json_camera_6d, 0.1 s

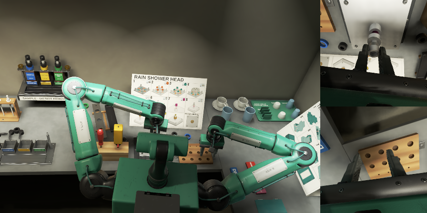R 236 235 1519, -9 72 69, -99 -10 -3, 50. L -28 135 1550, -7 53 85, -99 -15 2, 20. Base. Camera 1306, 9 -72 -69
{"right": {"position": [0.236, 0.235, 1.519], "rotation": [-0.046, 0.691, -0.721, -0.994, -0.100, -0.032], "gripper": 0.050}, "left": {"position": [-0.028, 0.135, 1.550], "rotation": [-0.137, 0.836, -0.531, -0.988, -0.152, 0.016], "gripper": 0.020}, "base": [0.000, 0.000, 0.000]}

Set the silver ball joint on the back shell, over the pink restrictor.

{"right": {"position": [0.236, 0.235, 1.519], "rotation": [-0.046, 0.692, -0.721, -0.995, -0.099, -0.031], "gripper": 0.050}, "left": {"position": [-0.029, 0.138, 1.552], "rotation": [-0.137, 0.836, -0.532, -0.988, -0.152, 0.015], "gripper": 0.000}, "base": [0.000, 0.000, 0.000]}
